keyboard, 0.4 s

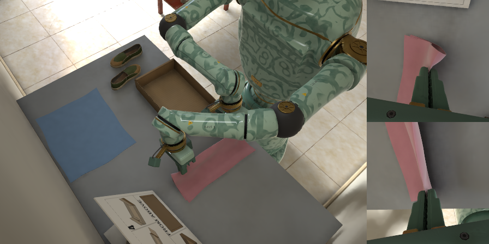R 184 851 485, 19 95 -23, -58 30 76, 2. L 13 852 351, 18 96 -23, -59 29 76, 2. Base. Camera 926, 2 85 52, 100 -2 0

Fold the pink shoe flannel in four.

R> a10 f16 w13 k1 l1 z2 L> a9 f16 w13 k1 l1 z2
